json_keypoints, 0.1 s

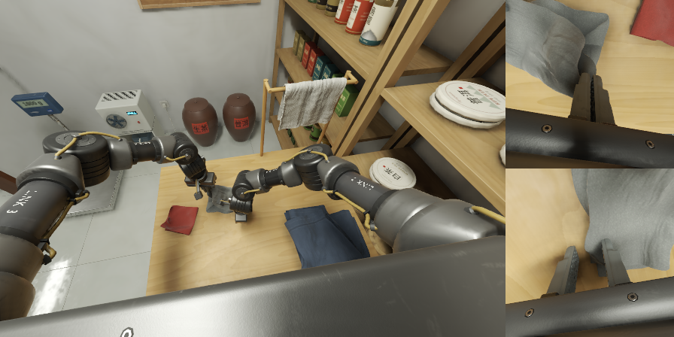R 455 -6 819, 22 4 -98, 97 -13 21, 30. L 545 128 912, 9 -5 -100, 22 97 -3, 2. Base. Head -9 54. Camera 122 -11 1624, 58 -9 -81, -15 -99 0
{"right": {"points": [428.7, -10.8, 936.3, 430.4, -2.3, 814.1, 478.7, -8.9, 824.5]}, "left": {"points": [535.0, 133.6, 1031.0, 547.7, 138.6, 911.3, 542.8, 117.1, 911.9]}, "base": [0.0, 0.0, 0.000], "head": [-0.149, 0.949]}

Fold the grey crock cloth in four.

{"right": {"points": [429.3, -10.9, 936.2, 432.5, -2.6, 814.2, 477.9, -8.7, 824.0]}, "left": {"points": [535.1, 133.6, 1031.1, 548.1, 140.2, 911.3, 542.4, 115.5, 912.0]}, "head": [-0.151, 0.949]}
